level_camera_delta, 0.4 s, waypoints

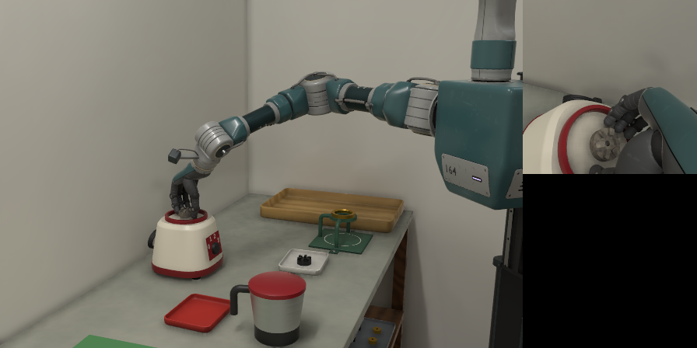R -193 426 1367, 0 100 0, -67 0 74, 49, tips 15 15 124, 21 79 125, 4 79 125, -12 78 122, -28 79 109. Base. Camera 579, 0 23 97, 100 0 0

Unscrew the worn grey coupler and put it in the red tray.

R499499500501594500499t500499500i499500500m500499501r500501500l500500500
